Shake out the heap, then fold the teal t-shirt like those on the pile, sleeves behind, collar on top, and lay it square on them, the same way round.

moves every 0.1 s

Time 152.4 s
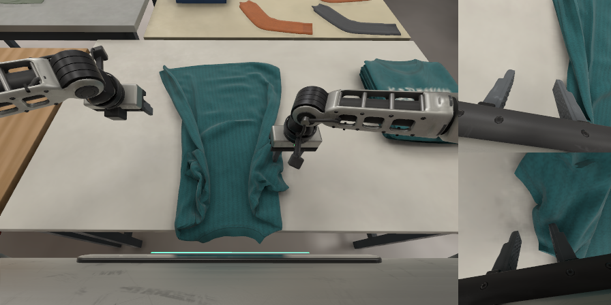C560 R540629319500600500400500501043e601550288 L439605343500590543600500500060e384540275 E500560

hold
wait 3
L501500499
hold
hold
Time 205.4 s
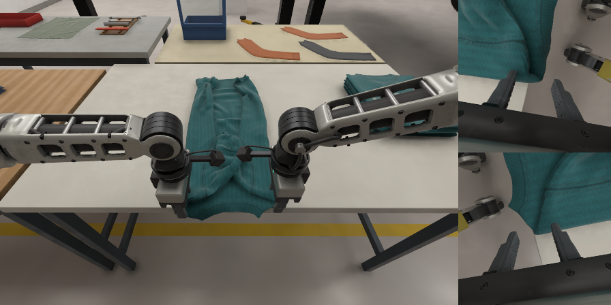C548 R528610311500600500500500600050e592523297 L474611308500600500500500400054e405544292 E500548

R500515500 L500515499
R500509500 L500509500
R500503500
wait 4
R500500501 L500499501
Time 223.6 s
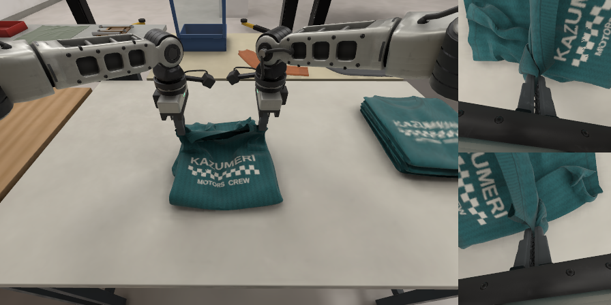C548 R524593357500600502501498600003e571520304 L468593353500600498499498400004e419529302 E500548

R502476473495500500500 L502475475498500500500e486483494
R502475473496500500500e514480493 L502475474498499500500
R502474473499500500500 L502474474500499500500
R503473474502500500500 L502473474503500500500
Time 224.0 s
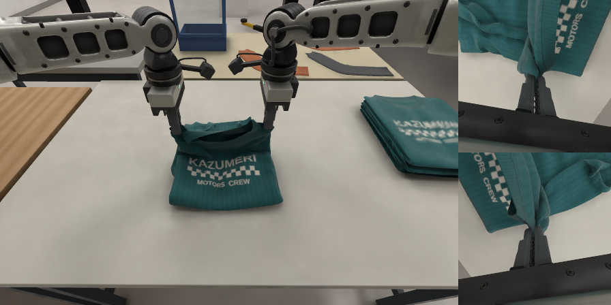C548 R525581345500600498501502600003e578511301 L469581342500600497500497400004e413522299 E500548

R502473474504500500500 L502473474505500500500
R502472473505500500500 L502472474505500500500
R502472473505500500500 L502472474504500500500
R503472473505500500500 L502472474504500500500
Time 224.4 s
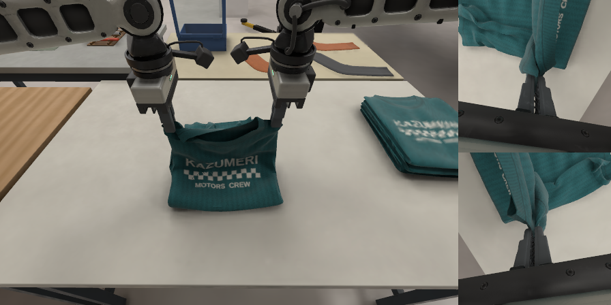C548 R526569334500600505501495600003e587502294 L470569330500600504500504400004e406516294 E500548

R503472474504500500500 L503472474505500500500e491482490
R502473474504500500500 L503473475505500500500
R502475475505500499500 L502475476505500500500
R502476476505500499500e509483484 L502476476505500500500
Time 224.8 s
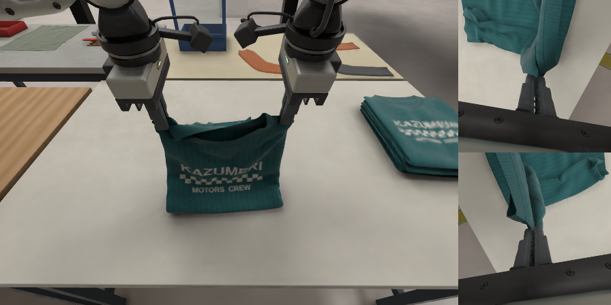C548 R527558322500599513500487599003e593495288 L471558319500599512500512401004e402509290 E500548

R501477477505500500500e508484484 L502477477506500501500
R501478478506500500500e508486484 L502478478506500501500
R502479479506500500500e508487484 L502479479506500500500
R502480479506500500500 L501480480506500500500
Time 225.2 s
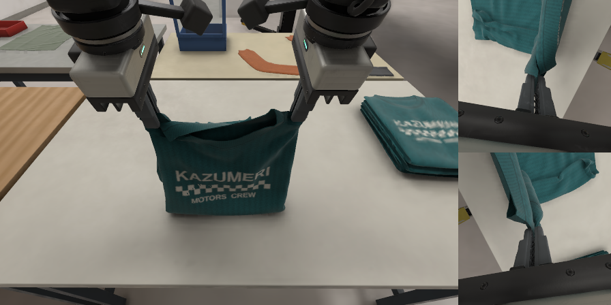C548 R527548313500598522500478598003e596488280 L472548309500598521500521402004e401503287 E500548

R502481479506500500500 L501481480506500500500
R502482480506500500500 L502482481506500500500
R501482481507500500500 L502482482507500500500
R501484483506500500500 L501484483506501500500
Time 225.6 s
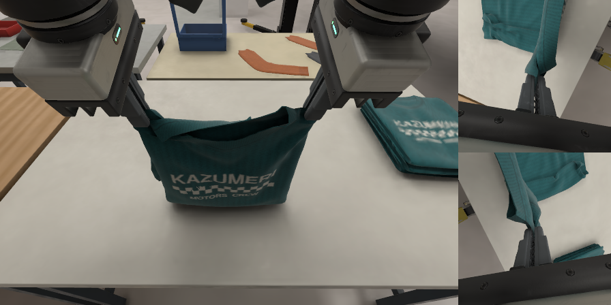C548 R528540304500595532500468595003e599484274 L472540301500595531500531405004e401497284 E500548

R501490490503500500500 L501490489504500500500
R500497497
L500500501500500500500
hold
